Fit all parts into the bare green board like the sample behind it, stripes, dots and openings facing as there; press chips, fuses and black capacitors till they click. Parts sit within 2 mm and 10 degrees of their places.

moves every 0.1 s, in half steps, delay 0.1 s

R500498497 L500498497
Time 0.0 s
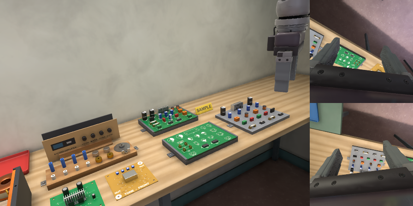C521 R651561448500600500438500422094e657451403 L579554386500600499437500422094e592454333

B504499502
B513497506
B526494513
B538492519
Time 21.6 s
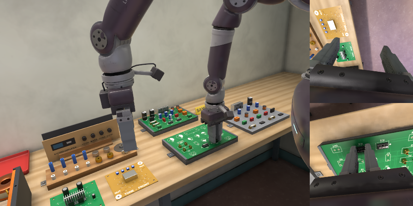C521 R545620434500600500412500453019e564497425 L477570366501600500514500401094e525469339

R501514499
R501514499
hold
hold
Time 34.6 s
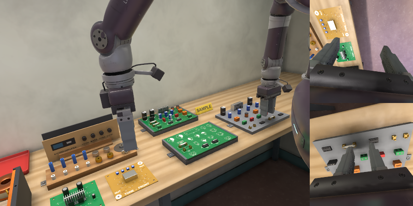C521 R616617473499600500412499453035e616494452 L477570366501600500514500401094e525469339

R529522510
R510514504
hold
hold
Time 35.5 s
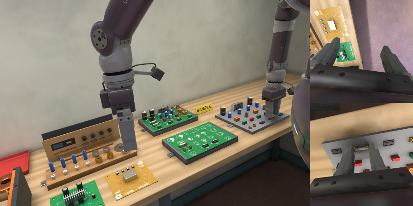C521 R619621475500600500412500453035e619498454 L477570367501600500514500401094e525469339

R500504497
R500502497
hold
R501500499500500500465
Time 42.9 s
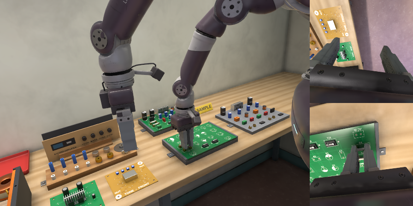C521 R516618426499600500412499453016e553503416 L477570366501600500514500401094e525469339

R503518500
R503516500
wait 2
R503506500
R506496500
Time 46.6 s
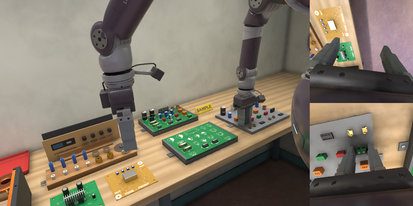C521 R586623469500600500412500453031e594499451 L477570367501600500514500401094e525469339

R501500499500500500469
hold
R501498499
hold
R500490497
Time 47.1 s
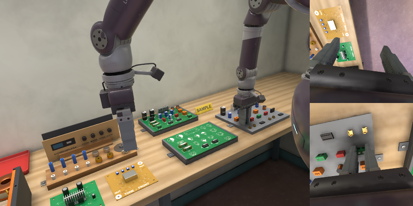C521 R586623469500600500412500453019e594499451 L477570367501600500514500401094e525469339

R500474497
R488460489
R469456475
R447464457
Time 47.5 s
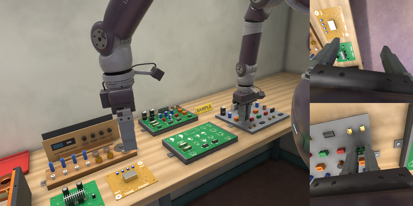C521 R584618468500600501412500453019e594495449 L477570367501600500514500401094e525469339

R429480444
R419492434
R416498432
R415500430
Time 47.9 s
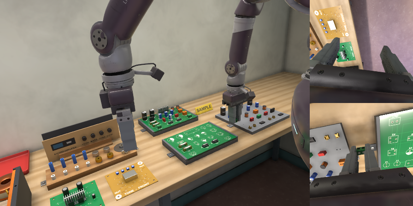C521 R569614456501600501412501453019e584490441 L477570367501600500514500401094e525469339

R415500430
R415500430
R413498432
R415498433
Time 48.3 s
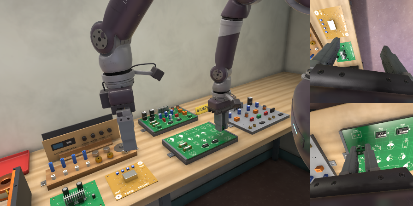C521 R551614443500600501412501453019e572491430 L477570366501600500514500401094e525469339

R416500432
R415500433
R413500432
R419504437
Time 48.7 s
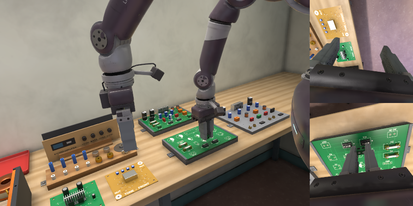C521 R531614427500600501412501453019e560494417 L477570366501600500514500401094e525469339

R431508445
R451514461
R475520477
R491520492
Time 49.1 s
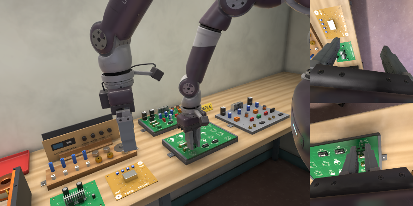C521 R521617419500600500412500453019e554499412 L477570366501600500514500401094e525469339

hold
hold
hold
hold
hold
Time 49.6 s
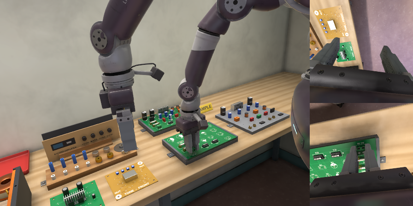C521 R520618419500600500412500453019e554500412 L477570366501600500514500401094e525469339

R501502499
hold
R501502499
R500504500
R501506501
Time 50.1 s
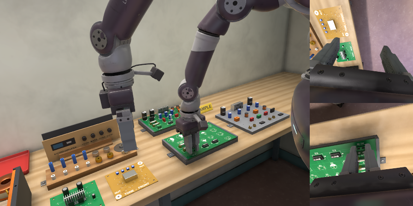C521 R520619419500600500412500453019e553501412 L477570366501600500514500401094e525469339

R503508500
hold
hold
R503500500
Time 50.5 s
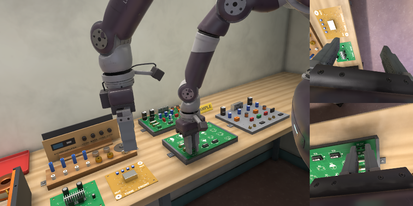C521 R520619419499600500412500453019e553501412 L477570366501600500514500401094e525469339

R503496500
R503494500
R504496498
hold
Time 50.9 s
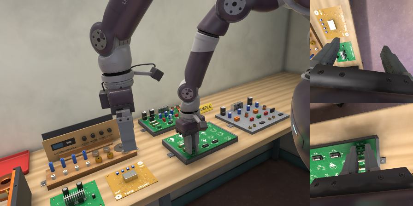C521 R520619419500600500412500453019e554501412 L477570366501600500514500401094e525469339

R503502500
R501506501
R501508501
hold
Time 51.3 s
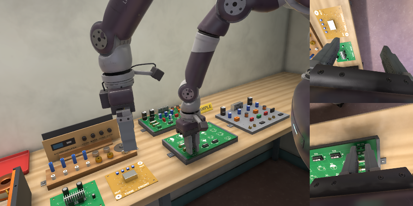C521 R520620419500600500412500453019e553502412 L477570366501600500514500401094e525469339

R501502499
hold
hold
R503500500500502500510
R503500500500502500508
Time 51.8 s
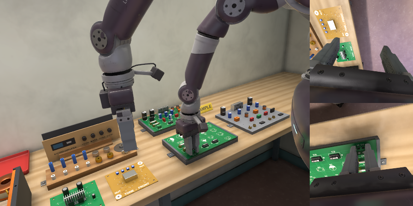C521 R520620419500600500412500453021e553502412 L477570366501600500514500401094e525469339

R503496500
R503480500
R507464504
R526460519
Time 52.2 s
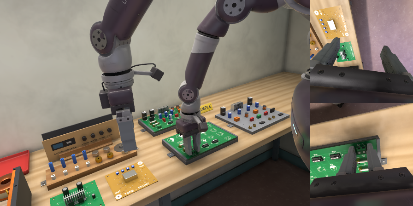C521 R521618419500600500411500454027e554499412 L477570366501600500514500401094e525469339

R553466537
R578476554e546466536
R592486562500500500504e550474543
R598494568e550482549
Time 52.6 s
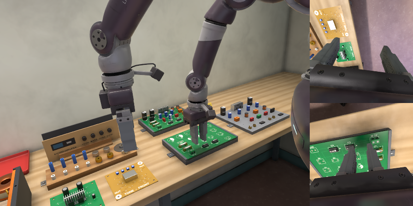C521 R532612427499600500411499454028e563492418 L477570366501600500514500401094e525469339

R599496569e551486551
R599498569
R599500569
R601500568
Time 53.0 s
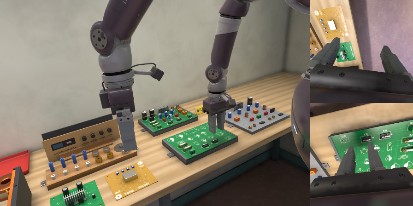C521 R552612442499600499411499454031e575489429 L477570366501600500514500401094e525469339

R599500569
R599498569
R601500568
R601500568
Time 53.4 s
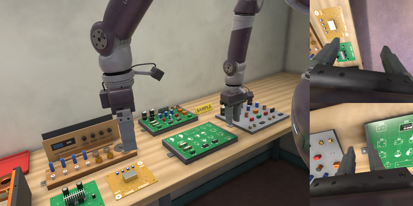C521 R570612454499600499411498454031e585488438 L477570366501600500514500401094e525469339

R599500569
R599500569
R598502568
R591504561
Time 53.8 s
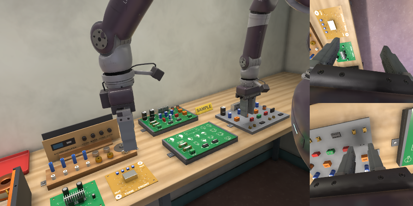C521 R593612470499600500411498454031e603490448 L477570367501600500514500401094e525469339

R579510553
R554528536
R529544518
R512546505
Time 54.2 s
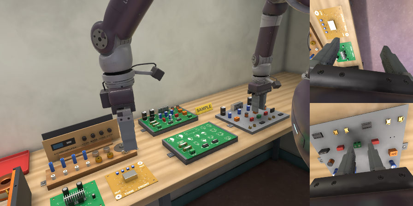C521 R606616480499600500411499454031e610496455 L477570367501600500514500401094e525469339

R503538500
R501520499
hold
hold
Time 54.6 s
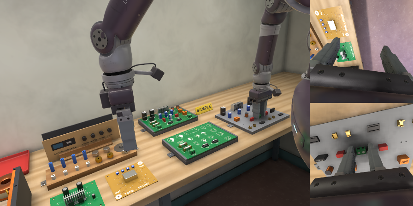C521 R607623480500600500411500454031e610500457 L477570367501600500514500401094e525469339

hold
R500498497501500499469
hold
R500498497500500500500
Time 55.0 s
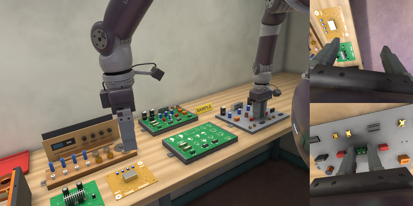C521 R607623480500600500411500454019e610500457 L477570367501600500514500401094e525469340

R501498499
R501496499
R500478497
R497460494
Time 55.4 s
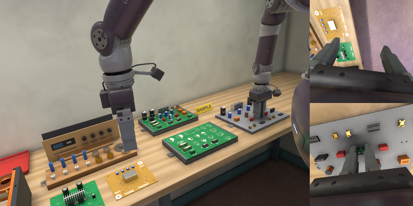C521 R607623480500600500411500454019e610499456 L477570367501600500514500401094e525469339

R484452485
R466458469
R444474449
R425488434
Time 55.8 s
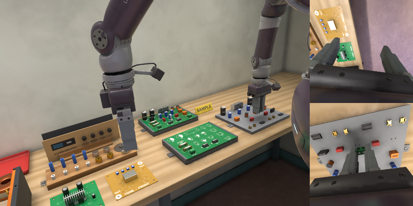C521 R602614476500600501411501454019e605491450 L477570367501600500514500401094e525469340

R414498425
R411500422
R411500422
R410498421
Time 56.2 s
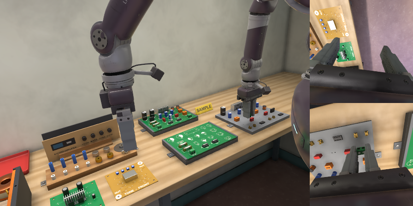C521 R584613461501600501411501454019e591489442 L477570367501600500514500401094e525469340

R410498421
R413500423
R423506433
R435512444
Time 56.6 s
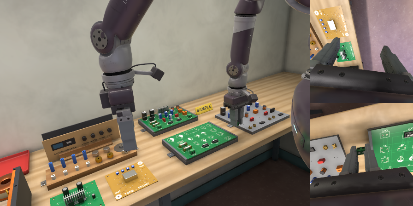C521 R566613446501600501411501454019e578489432 L477570366501600500514500401094e525469340

R460522464
R479526481
R494520492
hold
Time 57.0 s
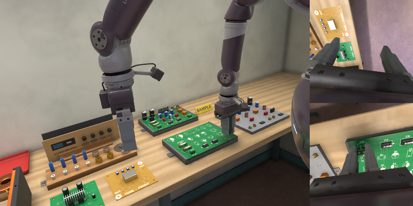C521 R558618440500600500411500454019e572494430 L477570366501600500514500401094e525469339

hold
hold
R501500501
R501502501
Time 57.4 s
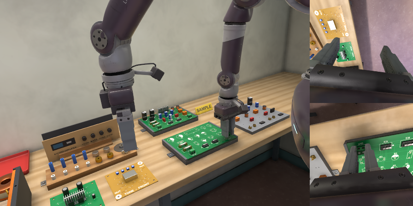C521 R558619440500600500411500454019e572494430 L477570366501600500514500401094e525469339

hold
R501504499
R501506499
R501508499
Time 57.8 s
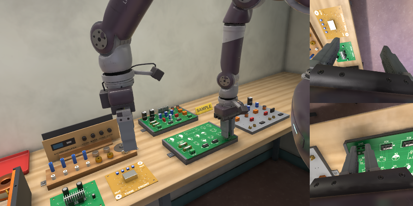C521 R558620440500600500411500454019e572494430 L477570366501600500514500401094e525469339

R501506499
hold
hold
hold
R501500499500498500510
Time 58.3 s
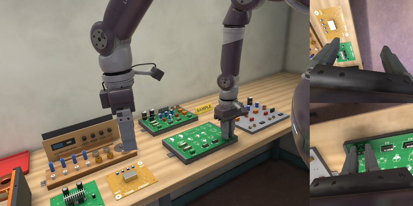C521 R558621440500600500411500454019e572495430 L477570366501600500514500401094e525469339

R501500499500498500508
hold
hold
R501494499
R503480500
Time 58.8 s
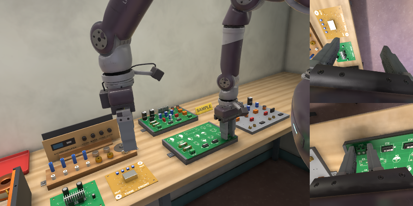C521 R558621440500600500412500453027e571496430 L477570366501600500514500401094e525469339

R504464504
R519460515
R535464530500502500503e539470511
R556478551e548482528
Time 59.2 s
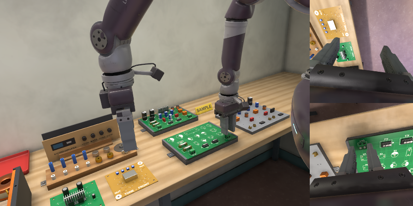C521 R561614442500600500412500453027e577489431 L477570366501600500514500401094e525469339

R572492566e553494543
R583500573e556500551
R584500574e559502551
R586500575e559504548
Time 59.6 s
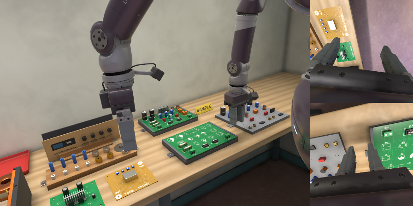C521 R575612455499600500411499454030e589488440 L477570367501600500514500401094e525469339

R584500574e559506543
R578502569e554510539
R568508559e545518533 Le500500500
R547528540
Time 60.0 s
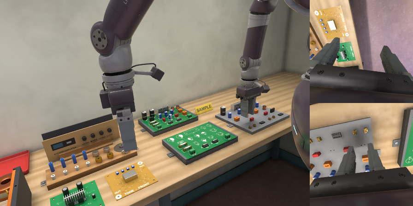C521 R592613470499600500411499454030e601491448 L477570367501600500514500401094e525470339

R526546521
R512548508
R504536501
R501518499
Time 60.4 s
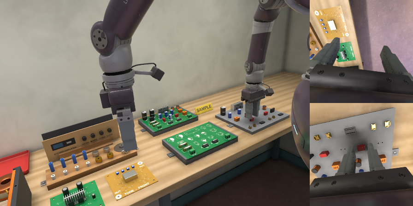C521 R597621475500600500411500454030e602499454 L477570367501600500514500401094e525470339

hold
hold
hold
R500498497500498500470
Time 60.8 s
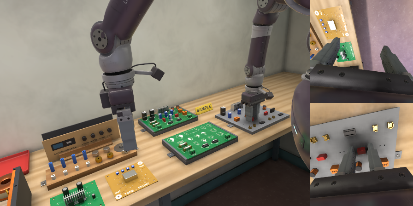C521 R597623474500600500411500454030e602499454 L477570367501600500514500401094e525469339

hold
hold
hold
R501496499
R501482499
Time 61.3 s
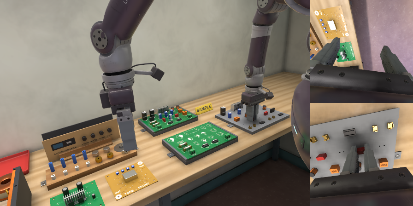C521 R597623474500600500412500453017e602499454 L477570367501600500514500401094e525469339

R497468497
R480466487
R461472475
R436480460
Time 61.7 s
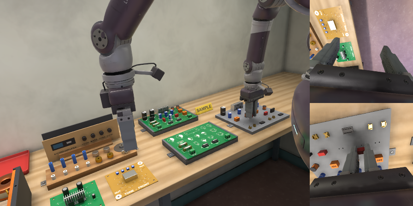C521 R592617472500600500412500453017e599494450 L477570367501600500514500401094e525469339

R417486451
R407492445
R407496445
R405498443500500503500
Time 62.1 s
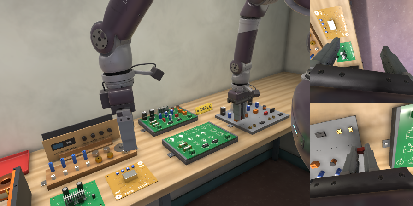C521 R574615462501600501412501453017e587492443 L477570367501600500514500401094e525469339

R405500443
R407500445
R408502443
R415504447
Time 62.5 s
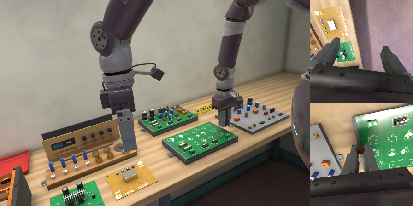C521 R555616451501600501412501453017e574493434 L477570366501600500514500401094e525469339

R427508458
R451512471
R472514483
R490508491
